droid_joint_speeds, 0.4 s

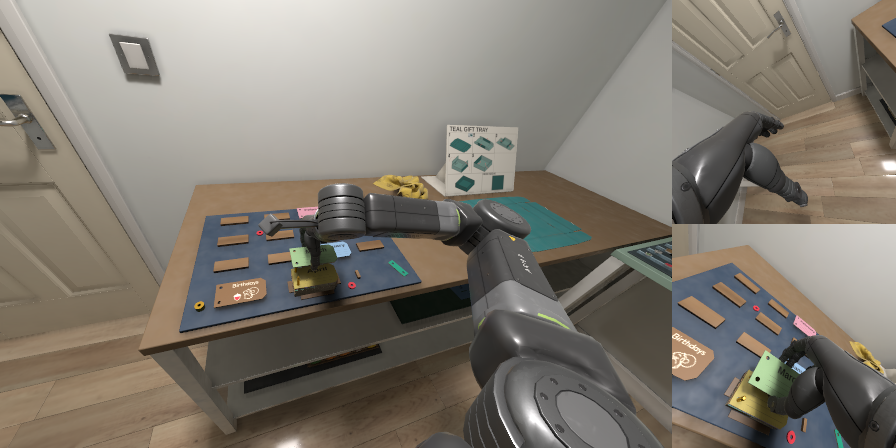R joints 91 64 -72 133 55 -97 83, 456 -263 88, 2 0 -100, 94 -35 2, 53, tips 15 13 124, 24 80 125, 7 81 126, -10 42 56, -22 42 51. L joints 134 85 -79 105 92 -98 20, 404 450 288, 0 0 -100, -100 0 0, 96, tips 15 12 123, 21 -106 124, 4 -106 125, -13 -107 122, -28 -104 102. Torso joints 176. Base. Head -38 30. Camera 152 -54 469, 59 -53 -61, -60 -79 11

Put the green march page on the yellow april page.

[-0.06, 0.14, 0.02, 0.18, 0.00, 0.01, 0.05, 0.60, 0.000, 0.000, 0.000, 0.000, 0.000, 0.000, 0.000, 0.000, 0.000, 0.000, 0.000, 0.000, 0.000, 0.000, 0.000, 0.00, 0.00, 0.00, 0.00, 0.00, 0.00, 0.00, 0.00, 0.000, 0.000, 0.000, 0.000, 0.000, 0.000, 0.000, 0.000, 0.000, 0.000, 0.000, 0.000, 0.000, 0.000, 0.000, 0.000, 0.000, 0.000, 0.000, 0.00, 0.00]
